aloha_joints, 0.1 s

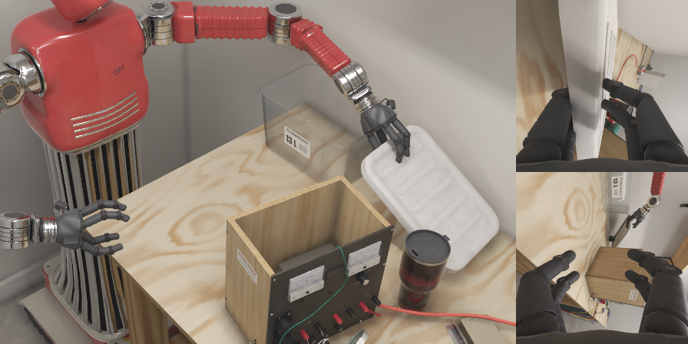R joints 11 65 -16 117 125 -41 -63, 466 -201 1044, 37 90 -24, 9 23 97, 75, tips 18 -46 146, 18 45 147, -18 45 147, -18 -45 147. L joints 93 57 -88 75 64 -45 -144, 757 465 1100, 78 6 -62, 61 11 79, 0, tips 18 5 144, 18 -7 146, -18 -8 146, -18 4 145. Torso joints 464. Camera 1563 -811 2309, -54 52 -66, 67 75 4
[1.617, 0.991, -1.532, 1.306, 1.122, -0.794, -2.510, 0.00, 0.018, 0.005, 0.144, 0.018, -0.007, 0.146, -0.018, -0.008, 0.146, -0.018, 0.004, 0.145, 0.195, 1.128, -0.273, 2.048, 2.184, -0.720, -1.099, 0.59, 0.018, -0.046, 0.146, 0.018, 0.045, 0.147, -0.018, 0.045, 0.147, -0.018, -0.045, 0.147, 0.464]

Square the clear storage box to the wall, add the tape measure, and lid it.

[1.647, 1.036, -1.511, 1.330, 1.275, -0.866, -2.675, 0.00, 0.018, -0.027, 0.120, 0.018, 0.039, 0.108, -0.018, 0.041, 0.101, -0.018, -0.044, 0.094, 0.195, 1.129, -0.273, 2.049, 2.184, -0.719, -1.098, 0.59, 0.018, -0.045, 0.146, 0.018, 0.045, 0.146, -0.018, 0.045, 0.146, -0.018, -0.045, 0.146, 0.464]
